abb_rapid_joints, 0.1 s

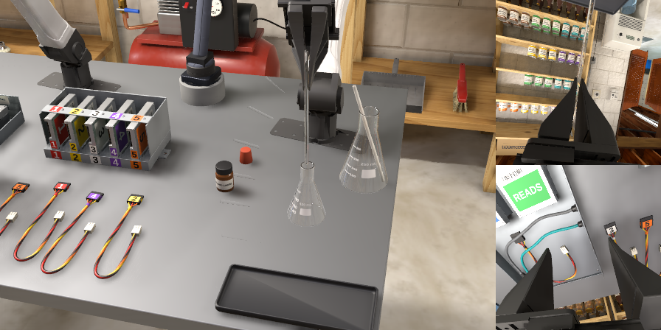R joints 0 27 71 83 88 0, 400 -293 119, -4 3 -100, 0 100 3, 75. L joints -9 -43 119 45 96 2, 304 355 252, 82 24 -51, -26 96 2, 5. Camera 1101 639 701, -73 -36 -58, -41 91 -3
T_ROB_R: MoveAbsJ [0.5,27.4,71.4,83.3,88.5,0.2], vmax, fine, tool0;
T_ROB_R: g_MoveTo 75.0;
T_ROB_L: MoveAbsJ [-9.1,-42.8,119.0,45.0,95.9,2.1], vmax, fine, tool0;
T_ROB_L: g_MoveTo 4.8;

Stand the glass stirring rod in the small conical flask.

T_ROB_L: MoveAbsJ [-9.5,-44.2,121.9,43.3,95.6,1.9], vmax, fine, tool0;
T_ROB_L: g_MoveTo 0.0;
